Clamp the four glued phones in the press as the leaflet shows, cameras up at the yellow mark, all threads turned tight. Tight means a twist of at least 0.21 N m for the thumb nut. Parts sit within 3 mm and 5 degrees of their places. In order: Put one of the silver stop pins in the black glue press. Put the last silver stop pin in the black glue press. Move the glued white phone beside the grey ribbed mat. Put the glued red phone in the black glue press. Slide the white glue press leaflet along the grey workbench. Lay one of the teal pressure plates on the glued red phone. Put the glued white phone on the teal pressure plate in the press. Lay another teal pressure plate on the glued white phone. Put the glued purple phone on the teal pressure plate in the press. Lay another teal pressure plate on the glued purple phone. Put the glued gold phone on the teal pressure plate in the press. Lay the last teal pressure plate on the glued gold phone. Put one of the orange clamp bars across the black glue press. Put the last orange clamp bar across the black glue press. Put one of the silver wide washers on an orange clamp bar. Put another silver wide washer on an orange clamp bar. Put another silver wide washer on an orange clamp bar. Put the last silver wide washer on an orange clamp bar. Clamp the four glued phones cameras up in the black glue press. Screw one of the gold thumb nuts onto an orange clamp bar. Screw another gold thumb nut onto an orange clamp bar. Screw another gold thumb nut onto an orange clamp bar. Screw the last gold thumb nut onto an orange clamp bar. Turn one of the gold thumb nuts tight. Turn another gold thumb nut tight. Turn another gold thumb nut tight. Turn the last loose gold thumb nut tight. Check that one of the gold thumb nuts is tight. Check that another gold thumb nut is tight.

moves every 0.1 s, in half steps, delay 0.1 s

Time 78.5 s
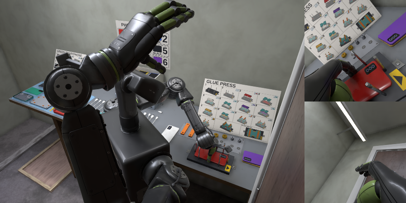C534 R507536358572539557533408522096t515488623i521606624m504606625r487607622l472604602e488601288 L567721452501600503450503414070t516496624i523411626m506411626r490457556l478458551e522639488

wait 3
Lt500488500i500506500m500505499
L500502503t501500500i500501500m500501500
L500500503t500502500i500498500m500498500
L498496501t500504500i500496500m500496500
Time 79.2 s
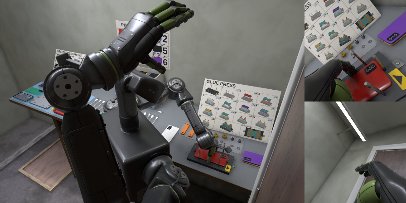C534 R507536358572539557533408522096t515488623i521606624m504606625r487607622l472604602e488601288 L567721452501600502450502414072t515497624i524410625m506411626r490457556l478458551e522639489

L497474500t500508500i500492500m500490500r500501502l500501501
L498448501i500492500r501504504l501502505
L500422503t500504500i500495500m500495500r500501505l500501503e491450505
L500408503i500499500r500501503l501502505e487438506
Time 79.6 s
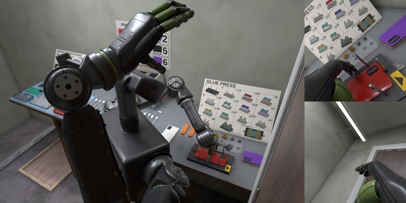C534 R507536358572539557533408522096t515488623i521606624m504606625r487607622l472604602e488601288 L567714452501600503450502414089t516505624i524402625m506401626r490459558l478459553e521633490

L498398504r500499505l500500503
L494400515496500498500
L489414549485498492500l500500502
L481436586473498486500r500500502
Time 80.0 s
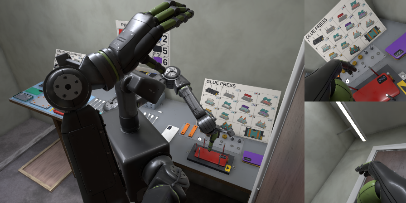C534 R507536358572539557533408522096t515488623i521606624m504606625r487607622l472604602e488601288 L567692454502600500450501414089t515505624i524402626m506401626r490459564l478460557e513622497

L474460618463496484500e368502623
L470478632459494479500l501500501e345522617
L468486636458492478500r500501501
L468490633458490478500
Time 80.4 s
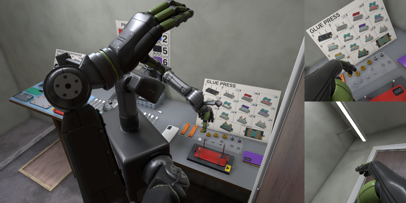C534 R507536359572540557533408522096t515488623i521606624m504606625r487607622l472604602e488601288 L562685478516595474452485414089t515505624i524402626m506401626r490459565l478460559e481626522

L470490632458486478500l500501501
L470490632459484479500
L471492634459484479500e383532509
L473496632462482480500
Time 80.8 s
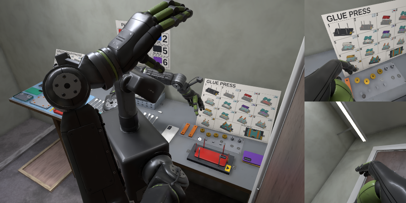C534 R506536359572539557533408522096t515488623i521606624m504606625r487607622l472604602e488601288 L556682506534579449456465417089t515505624i524402626m506401626r490460566l478461560e452636529

L486506627467482483500
L501518619473484486500
L518534602481490490500
L532544582491494495500
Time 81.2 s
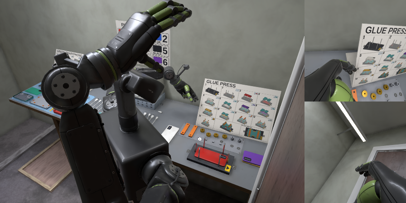C534 R506536359572539557533408522096t515488623i521606624m504606625r487607622l472604602e488601288 L554684532550560437461451422089t515505624i524402626m506401626r490460566l478461560e447641529

L535542557
L527532535
L516516516
hold
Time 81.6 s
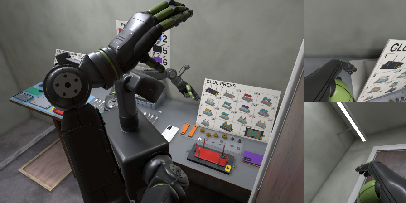C534 R507536359572540557533408522096t515488623i521606624m504606625r487607622l472604602e488601288 L560692544551558436461449423089t515505624i524402626m506401626r490460566l478461560e454644529

L500498497
hold
hold
hold
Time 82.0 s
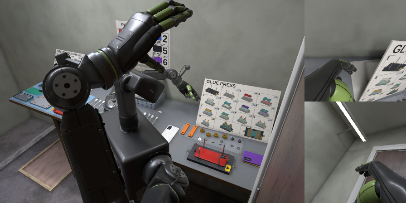C534 R506536359572539557533408522096t515488623i521606624m504606625r487607622l472604602e488601288 L560692544551558437462450423089t515505624i524402626m506401626r490460566l478461560e454644529

L503500497
L505500496
hold
hold
L502498499
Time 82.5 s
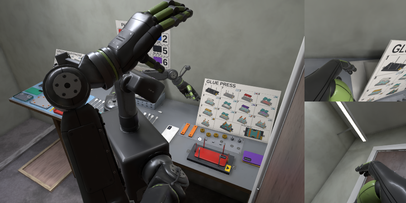C534 R506536359572539557533408522096t515488623i521606624m504606625r487607622l472604602e488601288 L560692544551558437462450423089t515505624i524402626m506401626r490460566l478461560e455644529

hold
L505502496t500495500i500504500m500504500
L510508487e506496501
L515514480t499495500i500504500m500504500e507496499
L517514480t499495500i500504500m500504500
L517516480t500495500i500504500m500504500
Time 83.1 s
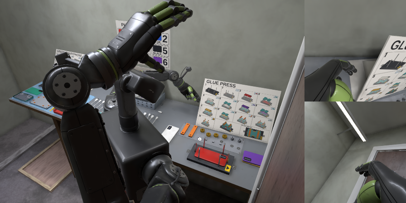C534 R506536359572539557533408522096t515488623i521606624m504606625r487607622l472604602e488601288 L563694541551558437462450423079t515500624i524406626m506405626r490460566l478461560e457644529

L516516479i500504500m500504500
L515514480t500496500i500504500m500505500
L515514480t500496500i500504500m500505500
L516514482t500496500i500504500m500505500
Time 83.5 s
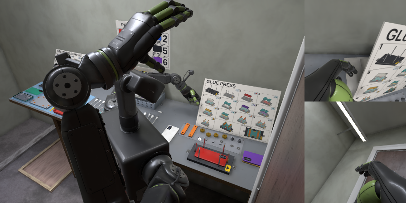C534 R506536359572539557533408522096t515488623i521606624m504606625r487607622l472604602e488601288 L566698537551558437462450423068t515495624i524412626m506411626r490460566l478461560e459645529

L516514482t500496500i500504500m500505500
L511510485t500496500i500504500m500505500
Lt500496500i500504500m500505500
L500500497t500496500i500504500m500505500
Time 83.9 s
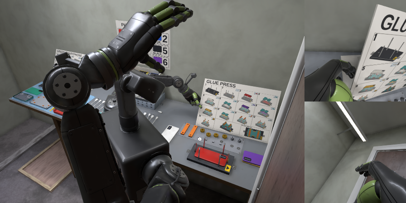C534 R507536359572539557533408522096t515488623i521606624m504606625r487607622l472604602e488601288 L568701533551558437462450423058t515490624i523416626m506417626r490460566l478461560e461646529

Lt500496500i500505500m500505500
Lt500496500i500505500m500506500
Lt500496500i500505500m500506500
Lt500496500i500505500m500506500
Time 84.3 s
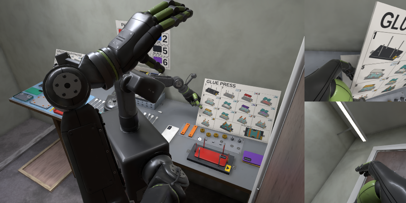C534 R506536359572539557533408522096t515488623i521606624m504606625r487607622l472604602e488601288 L568701533551558437462450423047t515485624i523422626m506424626r490460566l478461560e461646529

Lt500496500i500505500m500506500
L501498502t500496500i500506500m500506500
Lt500496500i500506500m500506500
Lt500495500i500506500m500506500
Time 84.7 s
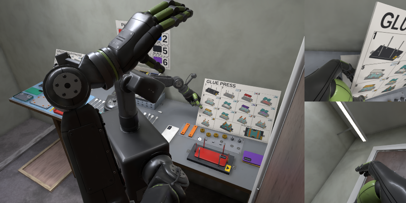C534 R506536359572539557533408522096t515488623i521606624m504606625r487607622l472604602e488601288 L568701534551558437462450423036t515481625i523429626m506431626r490460566l478461560e461646529

Lt500495500i500506500m500506500
Lt500495500i500506500m500506500
Lt500495500i500506500m500506500
Lt500495500i500506500m500506500
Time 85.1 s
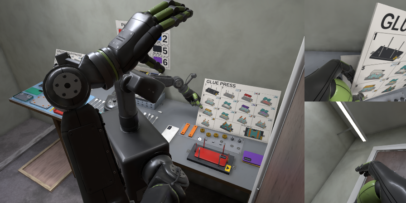C534 R506536359572539557533408522096t515488623i521606624m504606625r487607622l472604602e488601288 L568701534551558437462450423023t515475625i523436626m506438626r490460566l478461560e461646529

Lt500495500i500506500m500506500
Lt500495500i500506500m500506500
Lt500495500i500506500m500506500
Lt500494500i500506500
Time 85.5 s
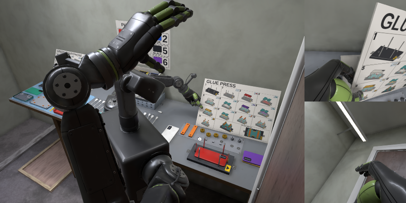C534 R506536359572539557533408522096t515488623i521606624m504606625r487607622l472604602e488601288 L568701534551558437462450423010t515469625i524443626m506446626r490460566l478461560e461646529

Lt500494500i500506499m500501499
Lt500494500m500500499
Lt499494499
Lt500497499m500502499
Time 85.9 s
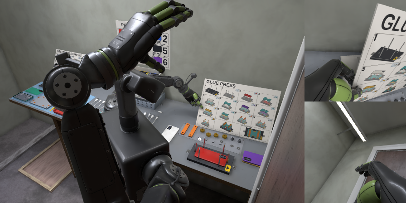C534 R507536359572539557533408522096t515488623i521606624m504606625r487607622l472604602e488601288 L568701534551558437462450423001t515464625i524448626m506447625r490460566l478461560e461646529

Lt500494497i499504498m500504498r500500499l501500499
Lt501490496i498507497m500506497r500500497l501500497
Lt501489496
Lr500500497l501500497
L499498498r500500497l501500497
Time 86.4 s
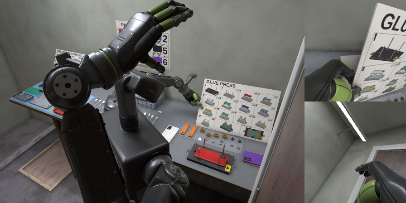C534 R507536359572539557533408522096t515488623i521606624m504606625r487607622l472604602e488601288 L568701534551558437462450423000t515463624i524449625m507449625r490460563l479461557e461646529

L496498501
L488498507r500500497l500500498
L480498514499502498500r500500497l500500498
L476498518499504498500
